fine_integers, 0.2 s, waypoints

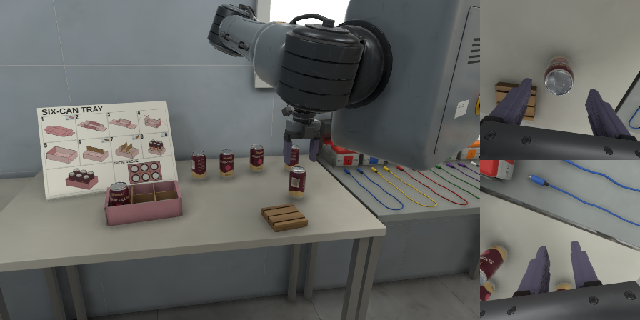R 339 -343 149, 0 0 -100, -100 -2 0, 32. L 358 -137 140, 0 0 -100, -40 -92 0, 78. Base. Camera -254 642 511, 70 -61 -36, -65 -76 2
33893,-34259,14865,-22402,21962,-27,3213,35829,-13688,13973,30741,-6471,47,7811,0,0,0

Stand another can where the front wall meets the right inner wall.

33885,-34240,14868,-22397,21956,-26,3213,35898,-13594,13977,30735,-6495,-5,7811,8,-6,-1
